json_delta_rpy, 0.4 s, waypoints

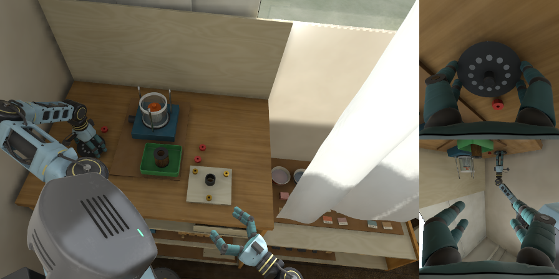R 357 38 220, -25 97 0, -97 -25 0, 80, tips 19 -48 131, 19 48 131, -19 48 131, -19 -48 131. L 101 638 25, 0 0 -100, -43 90 0, 101, tips 19 59 132, 19 -58 133, -19 -59 133, -19 59 133. Base. Camera 137 -150 1052, 33 46 -82, 86 -51 5

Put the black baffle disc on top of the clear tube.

{"right": {"position": {"x": -0.2, "y": -0.2, "z": 0.1}, "thumb": {"thumb_x": 0.0, "thumb_y": -0.4, "thumb_z": 0.0}, "index": {"index_x": 0.0, "index_y": 0.2, "index_z": 0.0}, "middle": {"middle_x": 0.0, "middle_y": 0.3, "middle_z": 0.0}, "ring": {"ring_x": 0.0, "ring_y": -0.6, "ring_z": -0.1}}, "left": {"position": {"x": 72.6, "y": -4.6, "z": 120.7}, "rotation": {"roll": 0.1, "pitch": 0.0, "yaw": 0.0}, "grip": 0.77, "thumb": {"thumb_x": -0.6, "thumb_y": -19.9, "thumb_z": 2.9}, "index": {"index_x": 0.0, "index_y": 31.8, "index_z": 2.8}, "middle": {"middle_x": 0.0, "middle_y": 31.7, "middle_z": 2.8}, "ring": {"ring_x": 0.0, "ring_y": -31.9, "ring_z": 3.2}}}
